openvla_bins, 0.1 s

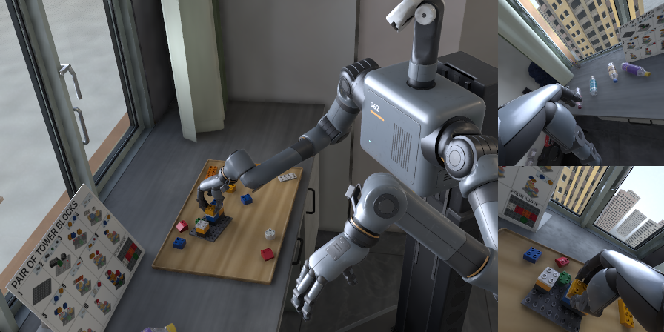R -126 138 1843, 0 85 53, -88 -25 40, 25, tips 17 24 123, 25 66 125, 6 66 124, -14 43 57. L 147 239 1064, 7 81 58, 91 -29 31, 96, tips 17 13 122, 29 -106 123, 6 -107 125, -18 -107 121. Base. Camera 1240, -7 -82 -58

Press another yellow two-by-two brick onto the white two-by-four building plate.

127 126 126 128 128 128 27 126 115 134 129 136 131 128 134 131 128 128 128 128 128 128 128 128 128 255 128 128 128 128 128 128 128 128 128 128 128 128 128 128 128
